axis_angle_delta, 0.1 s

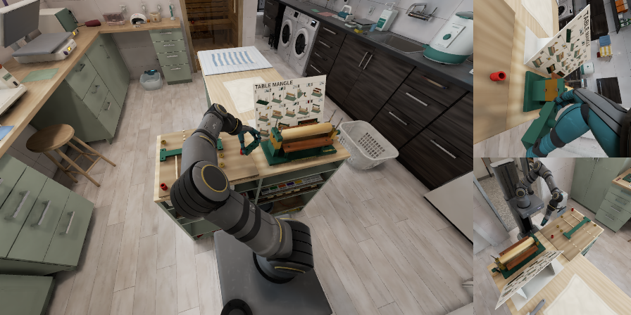R 454 -25 171, -42 -27 -87, 56 -83 -1, 76, tips 13 -8 104, 18 81 105, 4 81 105. Base. Head -13 52. Camera 13 142 684, 60 -14 -79, -23 -97 0

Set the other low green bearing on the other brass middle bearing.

position: 0.7 -5.0 3.7; rotation: -0.01 0.00 1.00 7.0; gripper: 6.2; thumb: 0.0 2.2 0.3; index: 0.0 -1.6 0.1; middle: 0.0 -0.9 0.0
base: 0.0 0.0 0.0
head: -0.1 0.0
